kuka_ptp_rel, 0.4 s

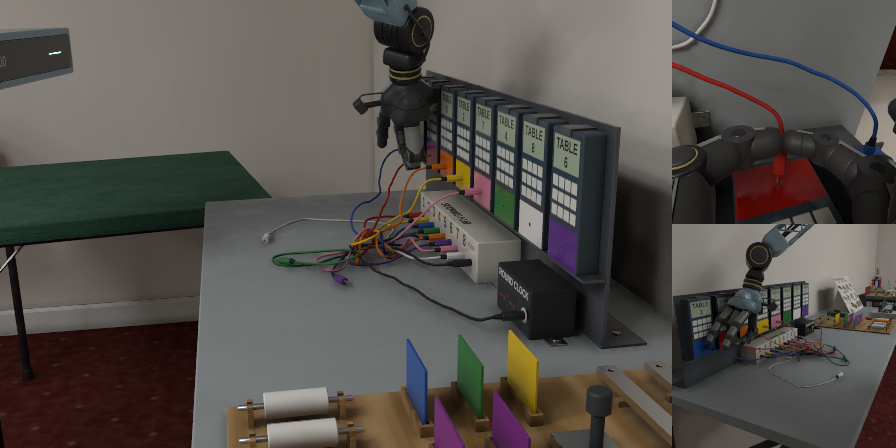R joints 8 69 45 85 -44 35 -54, 779 354 107, 4 32 -94, -20 93 31, 0, tips 0 -13 159, 30 100 174, 0 7 161, -30 100 173. Torso joints 628. Base. Camera 704 -1193 411, -4 96 -27, 100 4 -3

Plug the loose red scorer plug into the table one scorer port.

PTP_REL {A1 0.08, A2 -0.33, A3 -0.13, A4 0.62, A5 0.00, A6 -0.34, A7 0.24}
SET_thumb({thumb_x 0.0, thumb_y 3.0, thumb_z -2.7})
SET_index({index_x 0.0, index_y -2.0, index_z 1.3})
SET_middle({middle_x 0.0, middle_y -3.2, middle_z -3.5})
SET_ring({ring_x 0.0, ring_y -3.0, ring_z 1.6})
